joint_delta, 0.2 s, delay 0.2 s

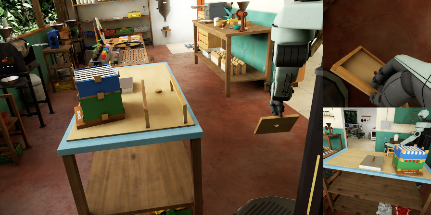R joints 61 42 52 -5 -105 -25, 328 -492 617, -60 46 -65, 52 -40 -76, 6, tips 19 43 148, 31 68 150, 8 69 149, -14 51 68. Torso joints 437. Base. Camera -383 1007 1403, 72 -56 -40, -64 -76 -8

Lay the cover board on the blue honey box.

R500500499501502500494t504527489i496485494m499485492r500500500 T510 B500500500
